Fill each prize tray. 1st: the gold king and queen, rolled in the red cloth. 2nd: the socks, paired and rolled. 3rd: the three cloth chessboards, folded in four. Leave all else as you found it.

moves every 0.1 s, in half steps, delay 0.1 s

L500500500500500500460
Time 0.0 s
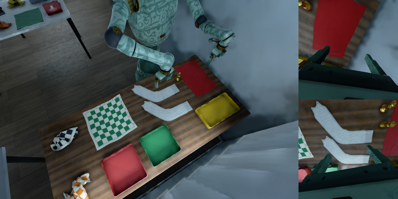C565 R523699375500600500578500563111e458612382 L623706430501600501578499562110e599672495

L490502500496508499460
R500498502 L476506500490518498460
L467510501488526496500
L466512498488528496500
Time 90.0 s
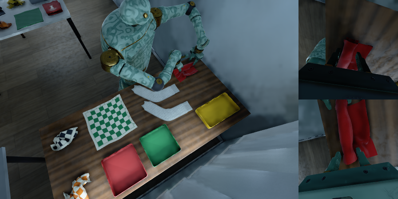C565 R564736432529594517550500414040e511679360 L595738450492600495550500413040e579661517

R518494452491500515500 L519494457509500485500e521496449
R519510461494500509500 L516510462
R518526466 L514526464
R517546470 L512546467
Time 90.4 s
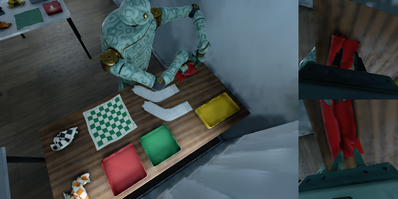C565 R568735423521597512550500414033e512676359 L599737441500600500550500413032e582661509

R515556474 L511556473
R509538485500500500497 L507538485500500498497
L501512496500500498497
R498500502
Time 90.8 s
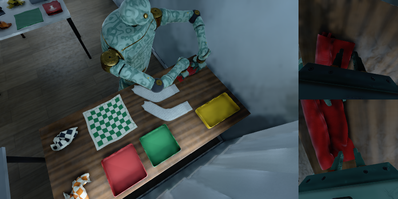C565 R571745418520597512550500414032e510681358 L601747436499600500550501413029e584666501

hold
L500500500
hold
hold
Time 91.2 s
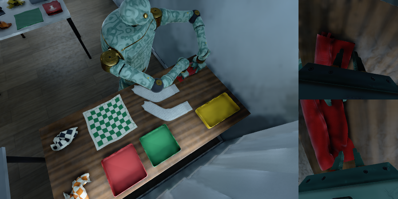C565 R571745418521597512551500414030e510682358 L601747436500600500550500414029e584666501

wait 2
R500506500 L498506502
R500516500 L497514504
R498520502 L497520506
R498518502 L497518506
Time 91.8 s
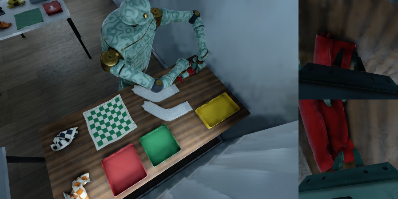C565 R571747418521597512551500414030e510683359 L601749436500600500550500414029e584667501

L495510503
hold
R500502500
hold
R500502500500500500494 L500504502500500500494
hold
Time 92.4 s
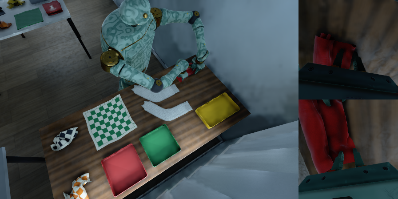C565 R571749418521597512551500414030e510684359 L601751437500600500550500413028e584668501

R500502500500500500494 L500504502500500500494
hold
R498502502500500500494 L500504500500500500494
hold
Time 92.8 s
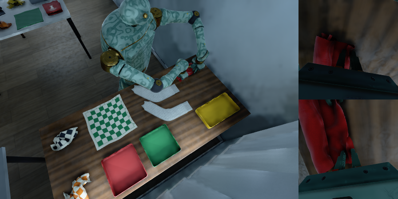C565 R571749418521597512551500414013e510684359 L601751437500600500550500413013e584668501

R500502500500500500496 L500504502500500500496
hold
R500502500500500500497 L500504502500500500497
hold
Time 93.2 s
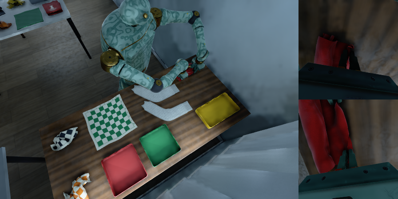C565 R571749418521597512551499414003e510684359 L601751437500600500550500413007e584668502

hold
hold
R500502500500500502497 L500504502500500500497
L500504502500500500504
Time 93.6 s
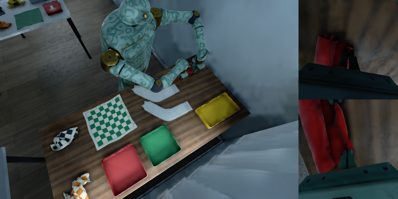C565 R571749418521597512551499414002e510684360 L601751437500600500550500413006e584668502

L500504502502500500504
R500502500500500500504
hold
hold
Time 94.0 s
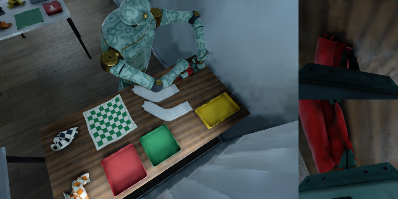C565 R571749418521597512551500414003e510684360 L601751437500600500550500413007e584668501

hold
R497484504 L497488504
R497468508 L497474508500500500500
R494462511 L496466510498500500500
R491464515 L494466511496500499500
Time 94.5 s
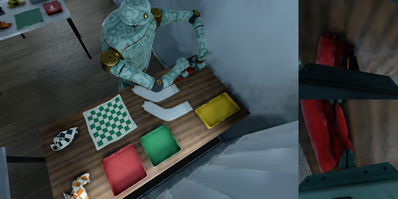C565 R570746419521597512551500414003e510682359 L600748437500600500550500413006e584667503

R489464516498500498500 L491468515492500497500
R486466520496502497500 L489470518491500494500
R485472526494500497500 L486474522491500494500
R483480528494500497500 L486482524489500494500
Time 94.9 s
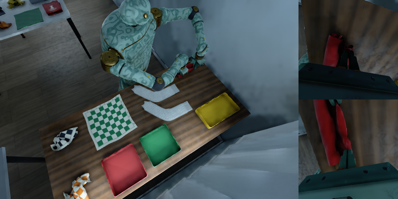C565 R568738423522597510550497413003e512676360 L598741441503600494550493414006e581663513

R483488528494500497500 L485488526487500494500
R483494530492500497500 L484492526485500491500
R480496533493500495500 L483494528485500491500
R480498533493500495500 L483498528483500491500
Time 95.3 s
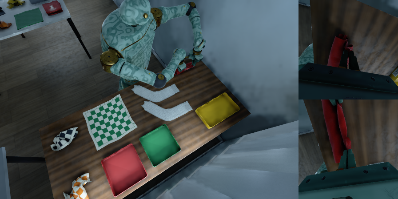C565 R565736429524597506550493414003e514674363 L596739446508599486549484415006e577663521

R480502533491500494500 L484500526484500489500
R481504531490500496500 L483502528484500489500
R481506529491500494500 L485504528481500491500
R483508530491500494500 L485506526481500491500
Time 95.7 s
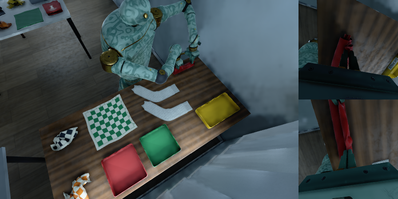C565 R560736436528596499549484415003e516673372 L592739452516595472548468418006e567663536

R483512530489500494500e502512539 L485506526482500489500
R483512528491500494500e494540536 L486506524482500489500
R489508518494500497500e492538521 L489504514
Re497516508 L495502503496500497500
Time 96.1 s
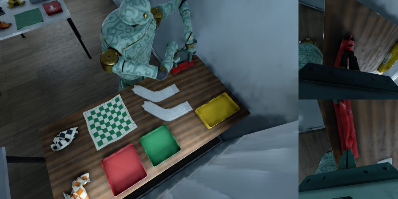C565 R556739442532594492549477416003e516678379 L589740458523589460545454423006e559662544

hold
hold
R498498500
hold
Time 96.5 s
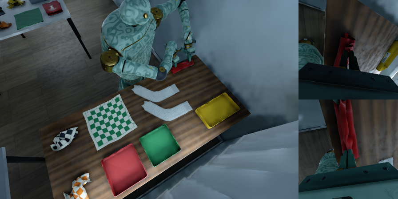C565 R557739443532594492549476416003e516678379 L589740458524588459544453424006e559662544

hold
hold
R500500500500500498513 L498500502500500500511
hold
hold
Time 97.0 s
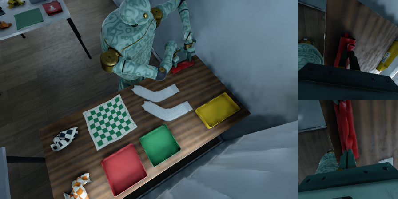C565 R557739443533594492549476416016e516678378 L589740458523588459544453424017e559662544

R498498500 L500498500
hold
hold
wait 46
R484498510506498501500 L489498514
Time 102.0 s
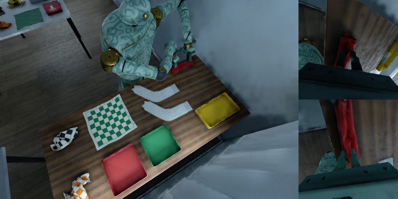C565 R557739442533594492548476416016e516678378 L589740458523588459544453424017e559662544

R469496517514498500500e499498482 L483496530
R469494515518498499500e498496473 L483494528502500500500
R478494509516498499500e497500471 L489492516506500503500
R489490502514500498500e496498475 L495488507509500506500
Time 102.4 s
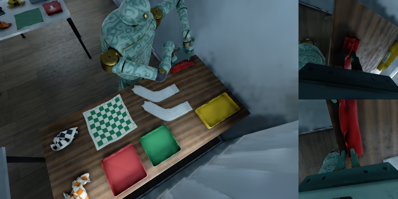C565 R551738445533594502550484415016e515678373 L586739463523589460545454423017e555660547

R494482499511500498500e498490477 L497482504513500508500
R497472495508500499500 L498474502517500509500
R501468494508498499500 L500468498517500509500
R508462489510498500500 L503460494516500511500
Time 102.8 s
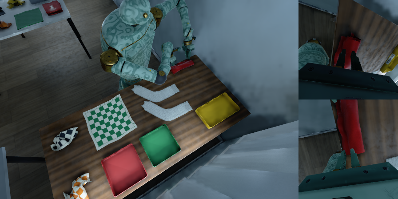C565 R550734445534593509550490414016e515676368 L586735463518594470547465419017e557660545

R508462487510500500500 L503460492514500511500
R506474491 L501472494509502506500
hold
hold
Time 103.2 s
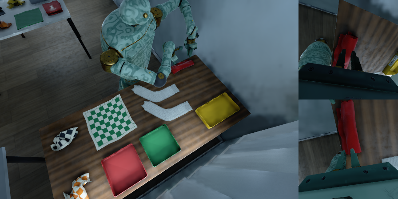C565 R552727443535593515550495414016e514675365 L586728462513597477548474416017e560660543

hold
hold
hold
R507508493503500496540 L502508488511498498540
R517518485507500493540e492510476 L506516475521498495540
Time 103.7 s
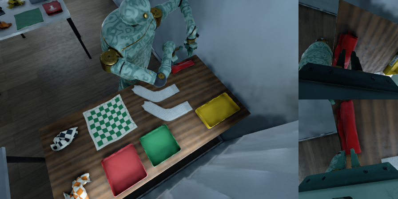C565 R552727443534593514550495414016e514675365 L586728462513597478548474416017e561660543

R519524481510500491540e491510472 L509520469525498496540
R519524483510500491524e488516474 L508522475523498496522e551508436
R516522490509498493500 L505522483523498496500
R513524492509498493500 L506522487523498496500
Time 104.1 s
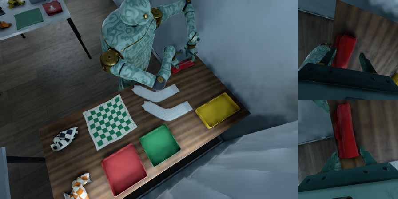C565 R556732439539590520550497413072e512677360 L588733457516599494549487414072e571662530

R513526494507500493500 L503524492521498497500
R510526500 L501526496516498499500
R510526504502500498500 L502528500
R511526506 L504530503504500499500
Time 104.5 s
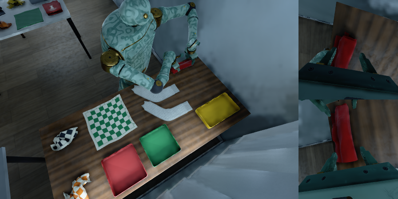C565 R559738439543587525550500414072e509684358 L589739455518598510550500413072e578665519

R513526508 L504530503
R512526510 L506532503
R514528511 L507534505498500500500
R514526511 L507534507
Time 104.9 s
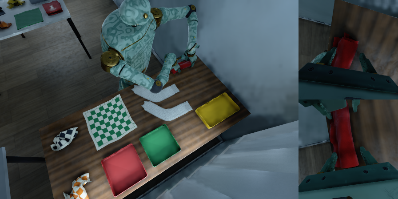C565 R562744440543587525550500414072e509688361 L590746455518598511550501413072e578668517

R509516508 L505520505
hold
hold
hold
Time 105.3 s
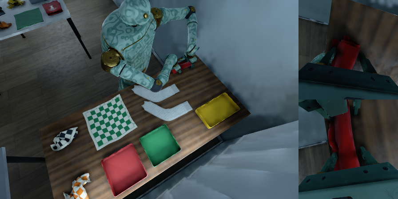C565 R564747442543587525550500414072e509689363 L591750456518598510550500413072e578669518

hold
R500500500500500500492 L498500500500500500492
hold
R498498500500500500492 L500498502500500500492
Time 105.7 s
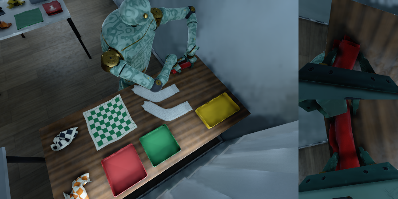C565 R564747442543587525550500414064e509689363 L591750456518598510550500413064e578669517

L500498502
R500498500500500500492 L500498500500500500492
hold
R500500500500500500492 L500500500500500500492
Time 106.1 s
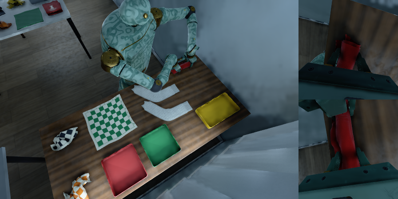C565 R564747442543587525550500414048e509689363 L591750456518598510550500413048e578669518

hold
R498500500500500500492 L498500500500500500492
hold
R500500500500500500492 L498498500500500500492
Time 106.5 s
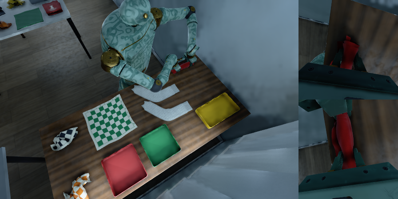C565 R564747442543587525550500414032e509689363 L591750456518598510550500413032e578669518

hold
R498500500500500500492 L500498500500500500492
hold
R498500500 L500500500500500500492
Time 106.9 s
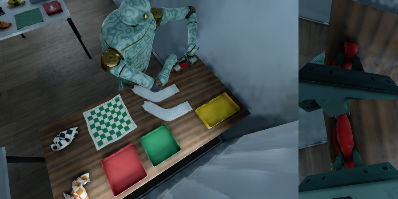C565 R564747441543587525550500414025e509689363 L591750456518598510550500413022e578669518

hold
R500500500498500500492
hold
R498500500 L500500502500500498492
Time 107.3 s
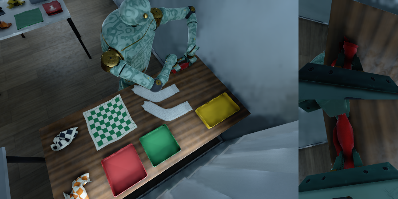C565 R564747442543587525550500414025e509689363 L591750456518598510550500413020e578669517

R498500500500500500500
L500500500500500500500
hold
hold
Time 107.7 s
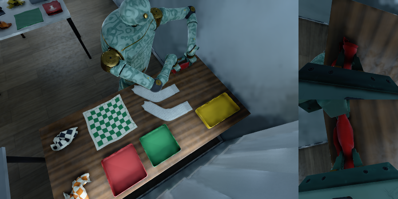C565 R564747442543586525550500414025e509689363 L591750456518598510550500413020e578669518

R503472494 L500472500
R506446487498500500500 L503446496498498500500
R513440474494498497500 L509440485496496497500
R519448461493496495500 L513450472495496495500
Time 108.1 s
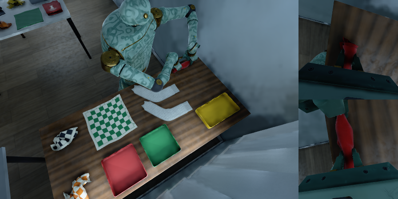C565 R565739439544587524551498414025e510683360 L592741455518598509551498414020e578666519

R527456446493496495500 L520458455493496495500
R531462434491496494500 L526462443491494494500
R532468428491496494500 L529466434491494494500
R532474428491496494500 L532472432491496494500
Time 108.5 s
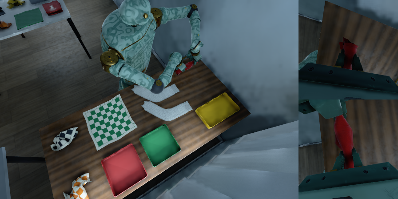C565 R572730426547586520554490417025e509676352 L597733443522597504554491416020e581664511

R532484430491494494500 L531482434491496494500
R529490434493494495500 L529490438491494492500
R529494434493496495500 L526494440491494492500e512498451
R529496436493496495500 L526494442493494493500
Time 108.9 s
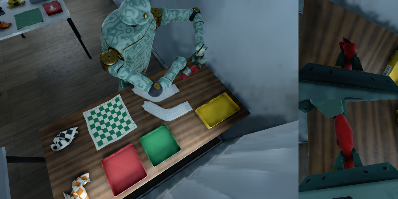C565 R578728413549585518557484419025e507673346 L603731431526597500557485419020e584664503

R529496438493494493500 L528496442493494495500
R531494434493494493500 L528496442493494495500
R529496434493496495500 L526496442493494493500
R529496434493496495500 L526496440493494493500
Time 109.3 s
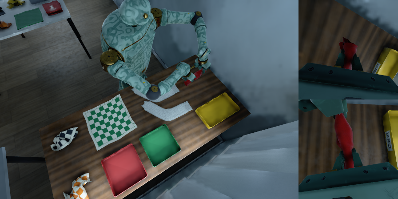C565 R585727399552584516560478423025e504672341 L609730418529596496560479423020e586664492

R529496434493496495500 L527498438493494493500
R531496434493494495500 L527498438493494495500
R532496432493494493500 L527498438491494494500
R532496432493494493500 L529498438491496492500
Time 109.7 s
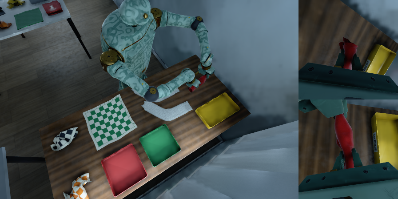C565 R592727385554583514562472427024e502671338 L615729405533594493562473427020e586665480

R530498432493496495500 L529498436493496493500
R530498430493496495500 L529498436493494493500
R532498428493494493500 L527498436493494493500
R529496434493494493500 L526498440493494493500
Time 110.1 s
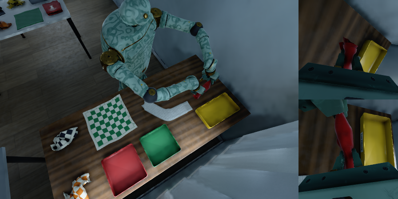C565 R599727370557581512564466432024e501671336 L621729391538592490564466431020e584667468

R517496458 L516498462
hold
hold
R500498502
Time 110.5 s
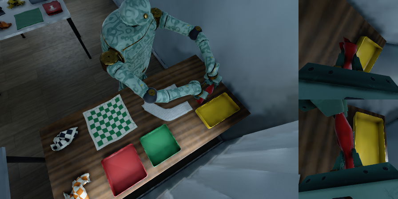C565 R602726362558580512565462434024e500671336 L624729384540591488564463433020e581668459

hold
L500500500
hold
hold
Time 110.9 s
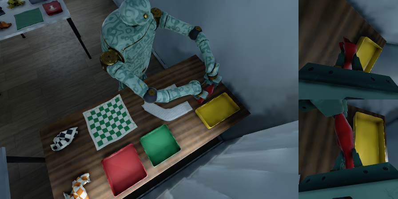C565 R602726362558580512565462434024e501671336 L624729384540591488564463433020e581668459

hold
B500501499
B501502498
B502503496
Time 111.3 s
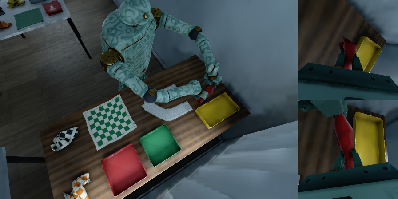C565 R602726362559580512564462433024e500671336 L624729384540591488564463433020e581668459

B503505495
B503506494
B503507493
B504508492
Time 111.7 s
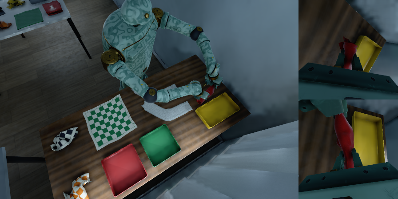C565 R603726361559580510563462432024e501671337 L625729382540591488563463432020e584668458

B504509491
B504509490
B505509490
B505509490
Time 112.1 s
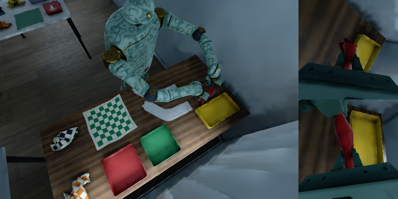C565 R604726359559580509561462430024e502671338 L627729379540591486561463430020e588668456

B505509491
B504509491
B504508491
B504508492
